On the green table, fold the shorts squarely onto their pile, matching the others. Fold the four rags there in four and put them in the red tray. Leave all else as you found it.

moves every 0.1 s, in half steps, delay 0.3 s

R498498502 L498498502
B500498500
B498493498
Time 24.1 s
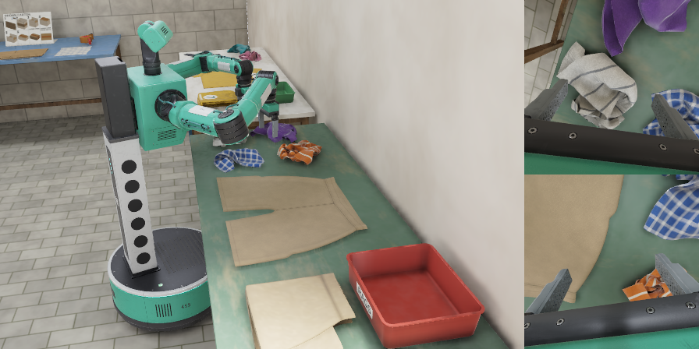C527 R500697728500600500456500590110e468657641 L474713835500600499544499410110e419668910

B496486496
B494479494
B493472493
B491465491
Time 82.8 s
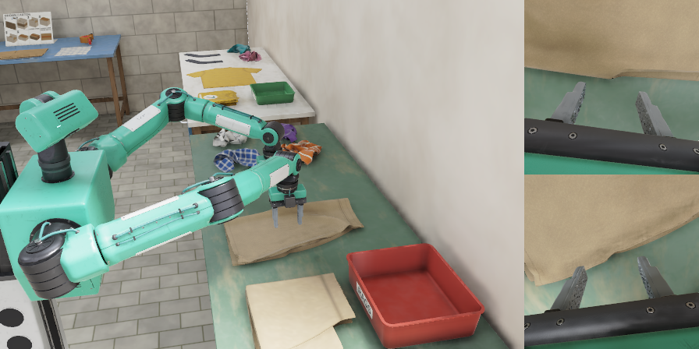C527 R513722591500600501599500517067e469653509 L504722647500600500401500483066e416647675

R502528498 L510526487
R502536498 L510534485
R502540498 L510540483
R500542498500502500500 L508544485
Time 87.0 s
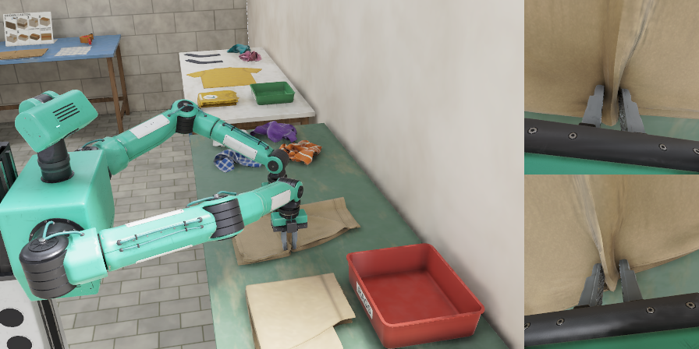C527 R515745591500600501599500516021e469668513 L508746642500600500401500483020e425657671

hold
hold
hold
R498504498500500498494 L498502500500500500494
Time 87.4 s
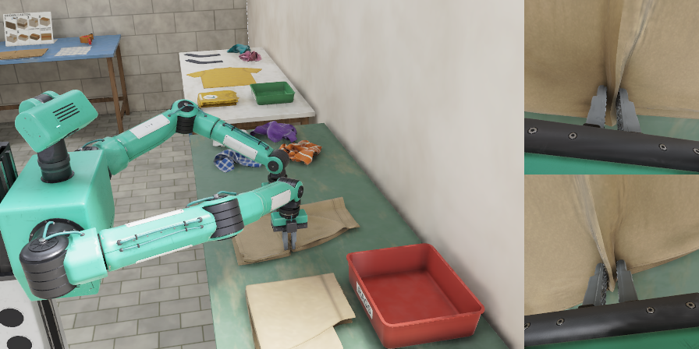C527 R515745591500600500599500516014e469668514 L508747642500600500401500483014e425657671

hold
R500504498500500500500
hold
hold
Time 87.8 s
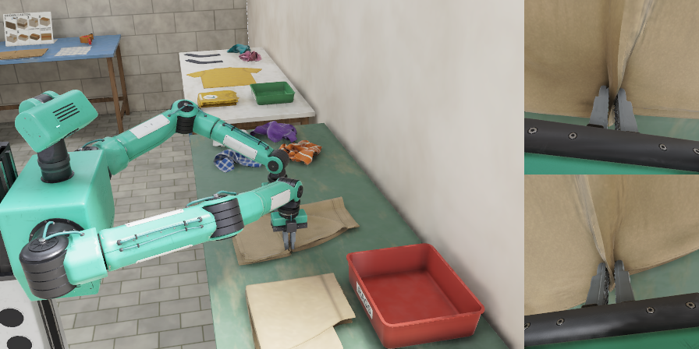C527 R515745591500600500599500516009e469667513 L508746642500600500401500483009e425657671

R498504496
L496504500
hold
hold
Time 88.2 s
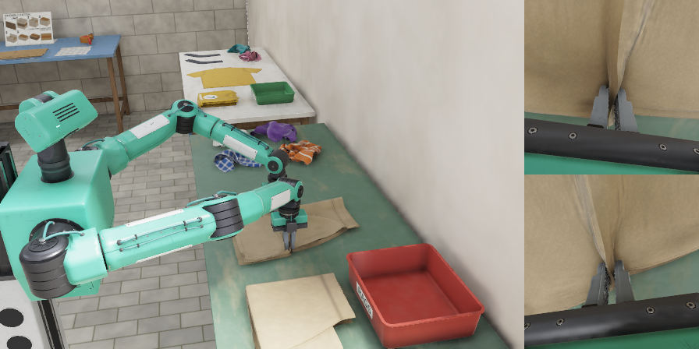C527 R515745591500600500599500516009e469668513 L508747642500600500401500483009e425657671

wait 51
R498496498 L498494500
R498486498 L498484500
R500470496 L498470498
R498456496 L496456498
R498442496 L496442498e496474498
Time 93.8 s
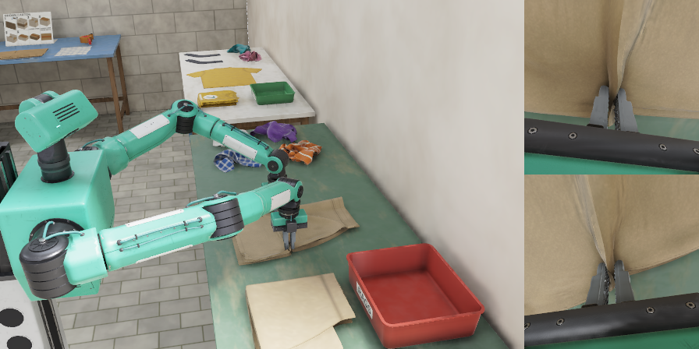C527 R515745592500600500599500516009e469667513 L508746642500600500401500483009e424657671

R498436498 L498436498
R500434498 L500432498
R500434498 L502434498
R502434498500500498500 L502434498500500498500
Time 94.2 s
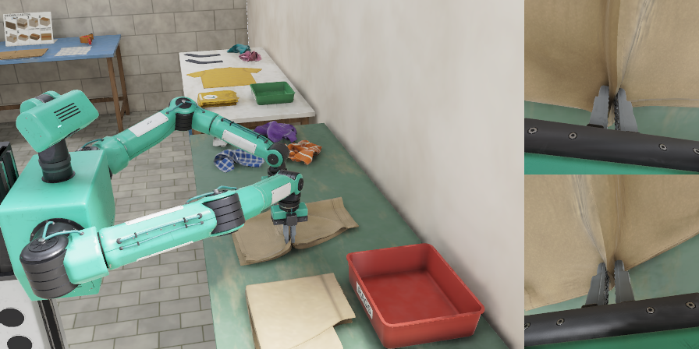C527 R515736591500600500599500516009e469661512 L508737642500600500401500483009e423652671

R502434496500500496500 L502434498e496476496
R504434496500500496500 L502432498502500496500e497472494
R504434498502502496500 L504432498503500494500e499476494
R506434501503502494500 L506434499e499480494
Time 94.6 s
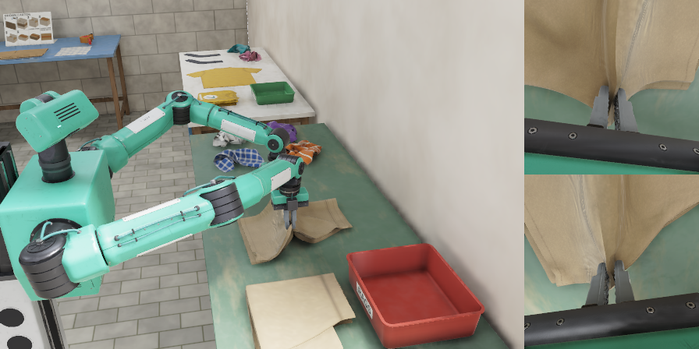C527 R516722592501600500599499517009e468653511 L509723643501600500401501483009e420647672

R508436499501500494500 L508436501500500496500e501480492
R508442499 L508442499500502496500
R506450499500500496500 L506450499500500496500
R504462498 L504462498500500496500
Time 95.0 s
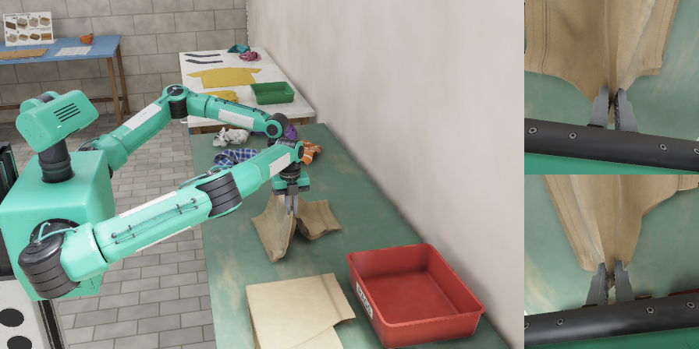C527 R517709592505600501599495516009e467647511 L510710643504600501401504483009e419641671

R502474496 L502472498
R500486496 L500484498
hold
R496498498
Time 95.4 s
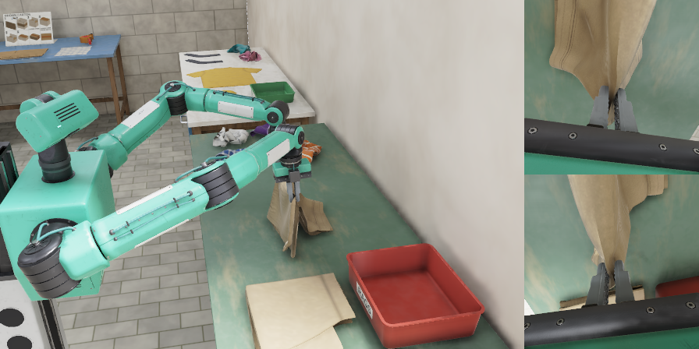C527 R519699592506600501598493516009e465644512 L512700643507600501402507484009e418639671

hold
hold
hold
hold
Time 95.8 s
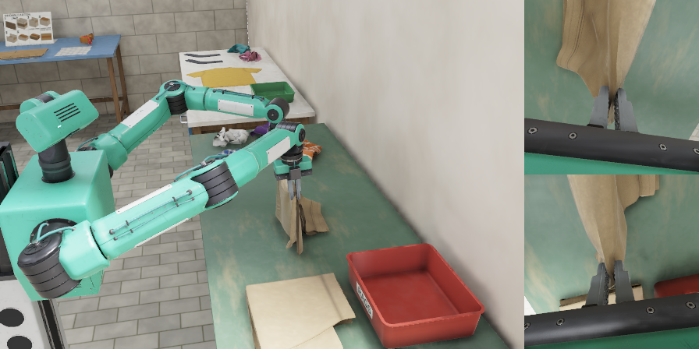C527 R519699592506600501598493516009e465643512 L512700643507600501402507484009e418639670

hold
hold
hold
hold
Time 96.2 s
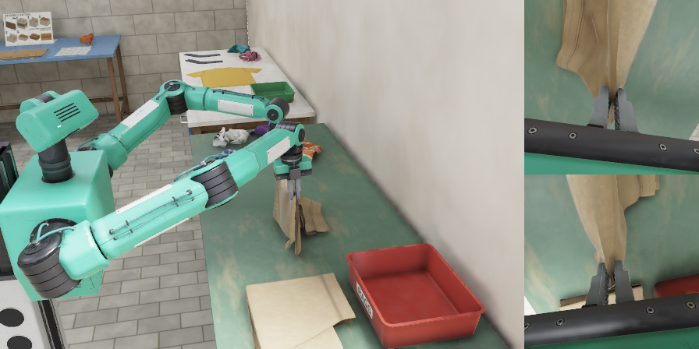C527 R519699592506600501598493516009e465643512 L512700643507600501402507484009e418639670

hold
hold
hold
hold
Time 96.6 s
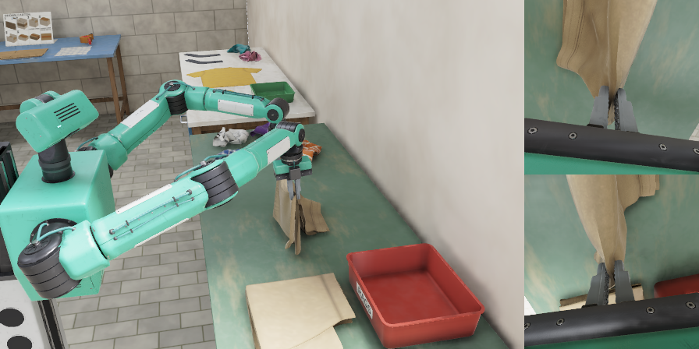C527 R519699592506600501598493516009e465643512 L512700643507600501402507484009e418639670

hold
hold
hold
hold
